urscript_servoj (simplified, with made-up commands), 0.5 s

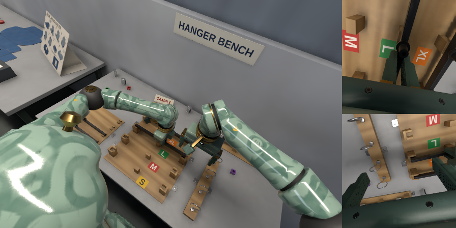R joints 128 32 -103 105 -99 104 -142, 460 -118 250, 0 0 -100, 0 100 0, 110. L joints 93 18 -91 87 115 -101 10, 520 42 72, 0 -5 -100, 100 0 0, 9. Torso joints 267. Base. Camera 164 -121 751, 59 26 -76, 54 -83 14
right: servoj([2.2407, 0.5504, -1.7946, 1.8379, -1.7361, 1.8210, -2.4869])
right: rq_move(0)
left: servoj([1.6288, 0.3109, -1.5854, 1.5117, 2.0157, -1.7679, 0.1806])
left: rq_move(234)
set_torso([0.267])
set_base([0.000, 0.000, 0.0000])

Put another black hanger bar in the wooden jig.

left: servoj([1.6189, 0.2975, -1.6045, 1.4950, 2.0005, -1.7753, 0.1842])
left: rq_move(255)
